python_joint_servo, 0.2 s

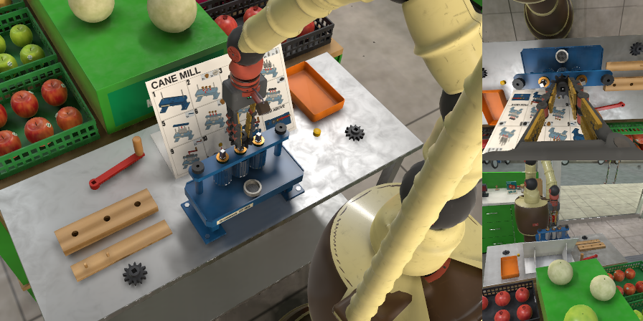R joints -14 3 35 106 0 36 16, 482 113 270, 0 0 -100, 3 100 0, 26. Torso joints 312. Base. Camera -171 591 1233, 48 -36 -80, -56 -83 3
arm.servo_j([-0.243, 0.051, 0.608, 1.847, 0.001, 0.629, 0.277])
arm.gripper.move(0.026)
torso.move(0.312)
base.move(0.000, 0.000, 0.000)

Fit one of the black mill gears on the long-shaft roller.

arm.servo_j([-0.244, 0.057, 0.613, 1.847, 0.001, 0.620, 0.278])
arm.gripper.move(0.000)
